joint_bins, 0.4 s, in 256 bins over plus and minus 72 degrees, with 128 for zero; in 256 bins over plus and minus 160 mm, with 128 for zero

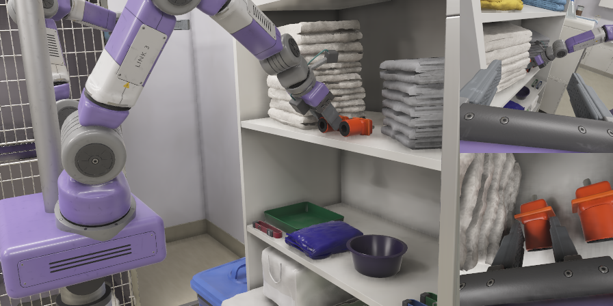R joints 9 18 13 110 126 -14 46, 574 -175 1089, 69 15 -70, 1 -98 -20, 39. L joints 8 -10 -22 104 64 90 74, 359 236 1345, 42 -90 -7, -91 -42 -1, 94. Torso joints 227. Camera -126 -1050 1251, 43 88 -20, 89 -45 -6

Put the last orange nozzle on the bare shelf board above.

128 128 128 128 128 128 128 145 128 128 128 128 128 128 128 255 128
